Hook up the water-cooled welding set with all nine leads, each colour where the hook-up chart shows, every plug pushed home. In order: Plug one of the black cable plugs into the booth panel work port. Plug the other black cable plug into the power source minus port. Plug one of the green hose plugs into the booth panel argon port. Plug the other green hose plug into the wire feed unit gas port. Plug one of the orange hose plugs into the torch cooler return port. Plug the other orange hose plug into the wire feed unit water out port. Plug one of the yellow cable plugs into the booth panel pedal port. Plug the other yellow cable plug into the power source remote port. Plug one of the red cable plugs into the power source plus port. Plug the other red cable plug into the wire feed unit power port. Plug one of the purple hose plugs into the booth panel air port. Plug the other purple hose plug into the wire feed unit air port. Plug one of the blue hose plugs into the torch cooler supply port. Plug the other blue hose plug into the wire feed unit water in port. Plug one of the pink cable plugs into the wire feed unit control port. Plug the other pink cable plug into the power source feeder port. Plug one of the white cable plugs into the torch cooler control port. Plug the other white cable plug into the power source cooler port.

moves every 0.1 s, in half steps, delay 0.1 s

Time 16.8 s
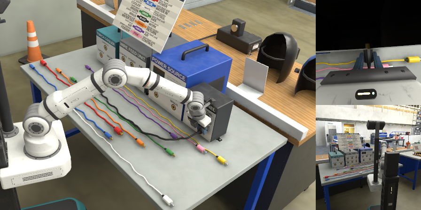C536 R575775585530592526566500425027e471688561

hold
hold
R499500496502500499511
hold
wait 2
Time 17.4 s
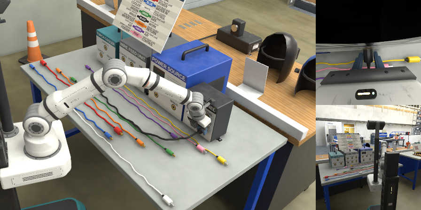C536 R574776585530592527566501425038e471688560

R498492499
R494480495
R487462491
R478444490
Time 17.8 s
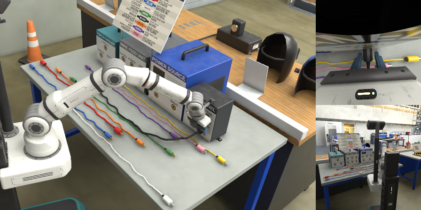C536 R574773584530591527566501425038e469685560

R463440501500494500500
R441454520500486500500
R425478543500480500500
R412496560500476500500
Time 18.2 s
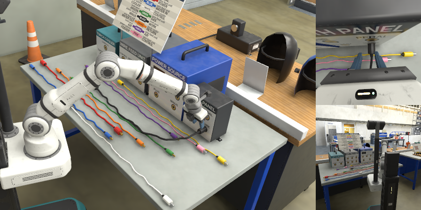C536 R563763587528591530572500431038e460675560

R404506569498472501500
R401508574498470501500
R401508574501470502500
R401510572501470502500
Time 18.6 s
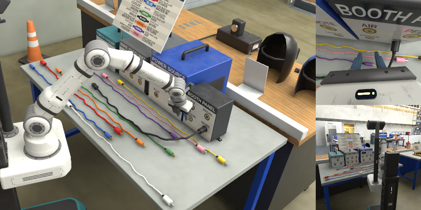C536 R543764602522592534584500446038e449667565

R402510569501470502500
R402508571500470500500
R402508571501472502500
R401508572501472502500
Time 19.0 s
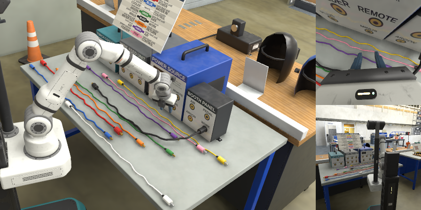C536 R526766615516592537593499462038e440662570

R401510572501470502500
R400510570500470500500
R402508569500470500500
R402508569500470500500
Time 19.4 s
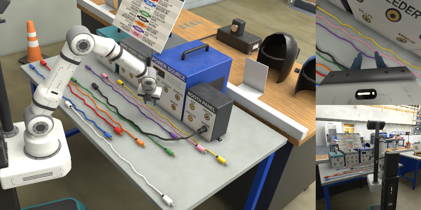C536 R503768631507592539599499484038e432659574

R402508569501470502500
R402510569501472502500
R402508569501472502500
R402508571500470500500
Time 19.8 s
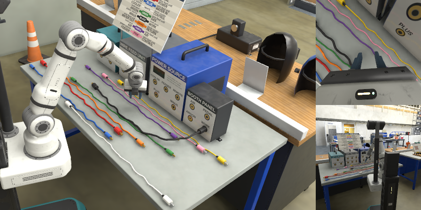C536 R486770643499592540600500502038e426657579

R402508571500470500500
R402510569501470502500
R401510567501472502500
R401508567502472501500
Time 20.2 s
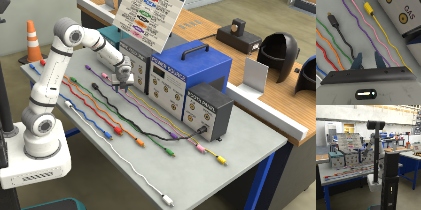C536 R466772658491592538597500523038e421657586

R400508570502470501500
R402508569500470500500
R406508568500472500500
R409508565500472500500
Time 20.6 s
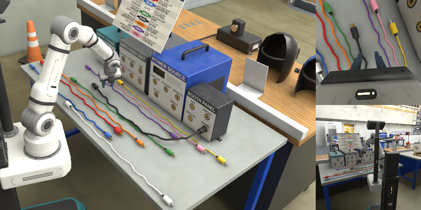C536 R443774674483592535590500544038e416659594

R423506555501476502500
R446504537501484502500
R471502521502492501500
R486500510
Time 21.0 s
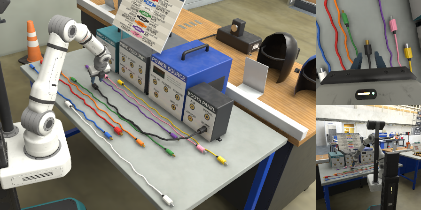C536 R431775682478592533584500555038e413661599

R495500504500498500500
hold
hold
R502508506
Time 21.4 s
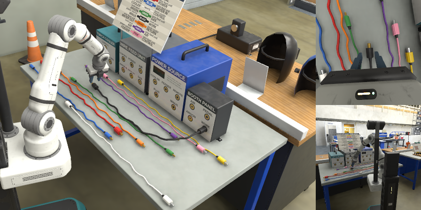C536 R430775683478592533583500556038e412661599

R501520510
R501536510
R500544506
R501542502502498499500
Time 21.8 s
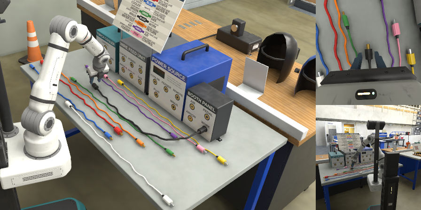C536 R430782684478592533583500556038e414664604

R500536500
R500524500
R500516500
hold
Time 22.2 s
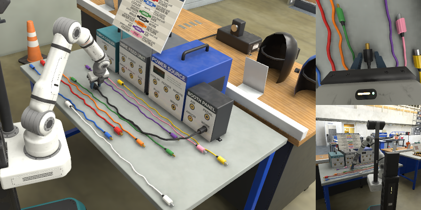C536 R431787685478592533582499557038e416666607

hold
R500500500
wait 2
R500500500500500500463
hold
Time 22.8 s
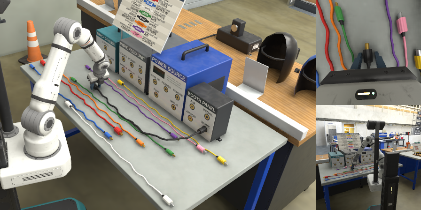C536 R431788685478592533582499557038e416666607

hold
hold
hold
hold
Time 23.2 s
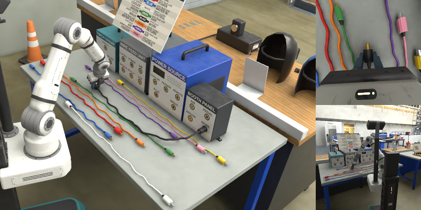C536 R431788685478592533582499557027e416666607

R500492500
R500480500
R499458498
R501434498500502500500
R510424493500506500500
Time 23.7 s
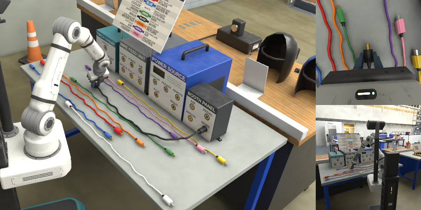C536 R431780684478592533583499556027e414663603

R528432481500512500500
R550452466498520501500
R571474451498530501500
R585488441500538500500
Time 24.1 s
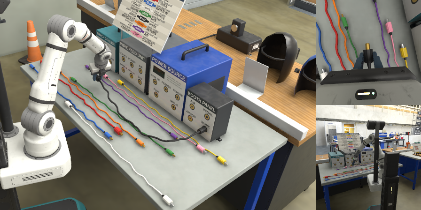C536 R440770678482592536590500545027e413658594

R592494437500540500500
R594494436499540498500
R594496436498540499500
R594496436499542498500
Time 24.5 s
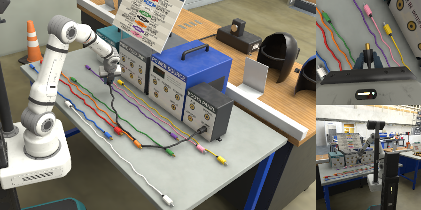C536 R456769667492592539598500521027e417656586

R593494434500540500500
R593494434500540500500
R593494434498540501500
R593496434498542499500
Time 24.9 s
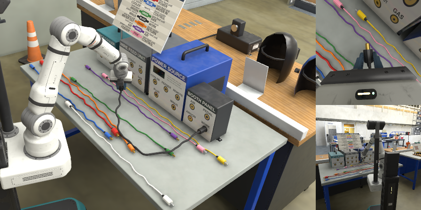C536 R475768654503591540600500493027e421656580

R593496434498540499500
R593496434499540498500
R592494432500540500500
R592494432500542500500
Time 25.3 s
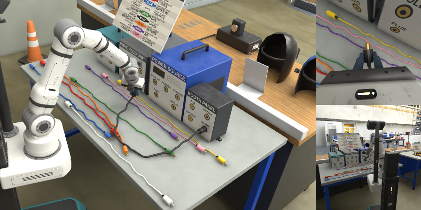C536 R497767638515592537592501461027e426656576

R592494432498540499500
R592494432498540499500
R592494432498540499500
R586500439499538498500
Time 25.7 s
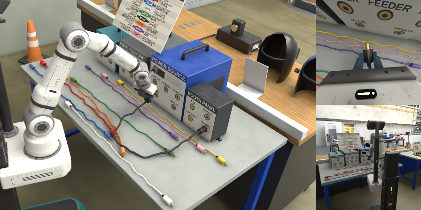C536 R516766625525592531577500437027e432658573

R575510452499532498500
R560526471500522500500
R541540492500512500500
R525544505
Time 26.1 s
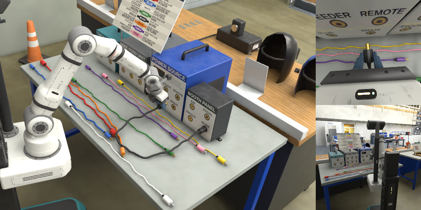C536 R528771618529592526565501424027e440663574

R513534509
R506520505
hold
hold
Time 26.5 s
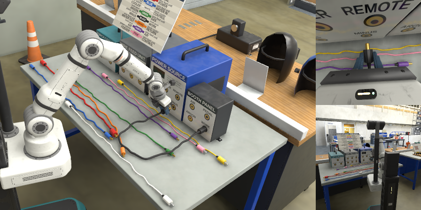C536 R530776619530592526565500424027e444665575

R500498500
hold
hold
hold
R506498507
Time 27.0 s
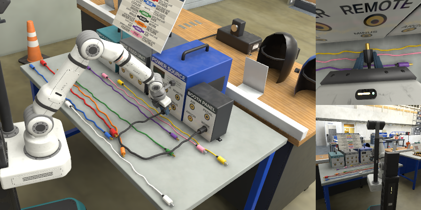C536 R530776619530592526565500424027e444666575

R515496514498500501500
R518498518
R517498516
R517498514
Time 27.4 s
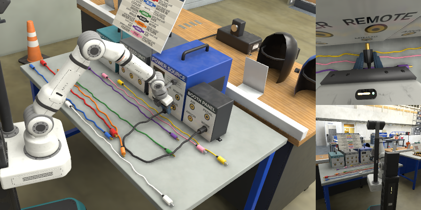C536 R533775622530592525565500424027e446667577

R516498512
R509498510
hold
hold
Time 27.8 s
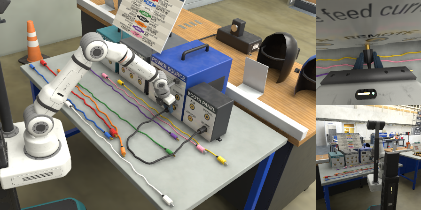C536 R535776624529592525565500424027e448669578

R514498512501498498500
R525498522501496498500
R528498525
R528498523
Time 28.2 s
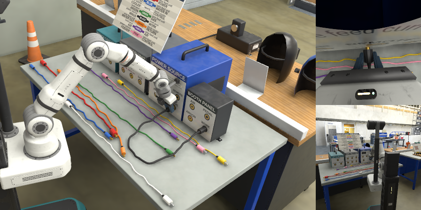C536 R537776625529592525566500425027e449671579

R528498525
R517498516
R508498506
R498498499
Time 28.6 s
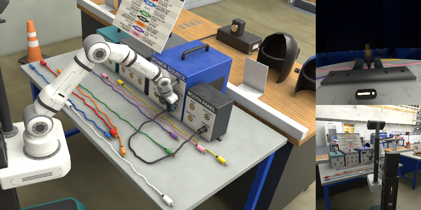C536 R538776626528593524566500425027e450671580

R497498497
R497496497
R497496497
hold
hold
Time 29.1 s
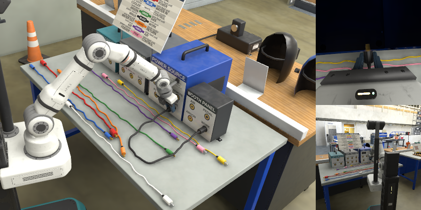C536 R538776626530592525566500425027e449671579

R497496497500500500510
hold
hold
R498500499
R498494499
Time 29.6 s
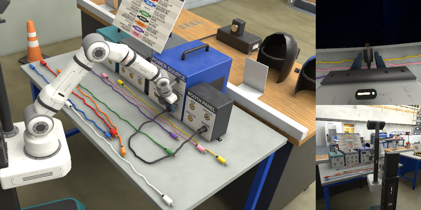C536 R538775626529592525566500425037e449670579

R494482495
R491462490
R485444484500502500500
R484440474500508500500
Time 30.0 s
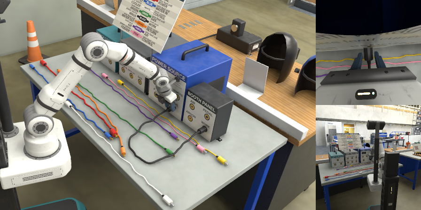C536 R536771624530592525566499425037e445667577

R487452464500516500500
R495474456500524500500
R499490448500532500500
R502500443500538500500
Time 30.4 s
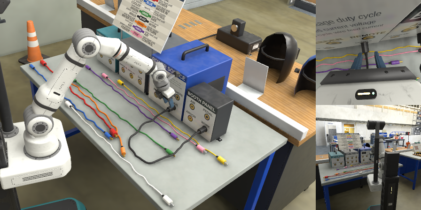C536 R534762617533592522556500417037e439662573

R503502441500540500500
R505504440500540500500
R503504441500540500500
R503502441500540500500
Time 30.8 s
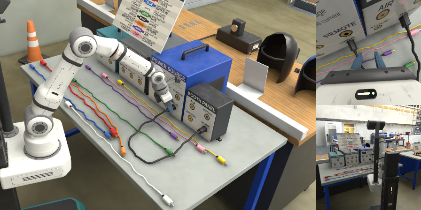C536 R535763605537592512531500405037e438661570

R503502441498538501500
R503504441498538501500
R501504441499540498500
R501504441499540498500
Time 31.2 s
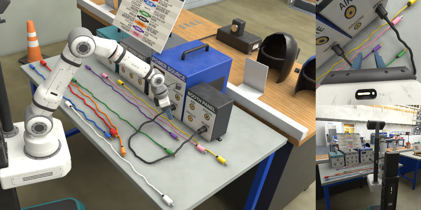C536 R536764593539592502504500400037e437660568

R501502441500540500500
R500504439498540501500
R500504439498540501500
R499504442500538500500
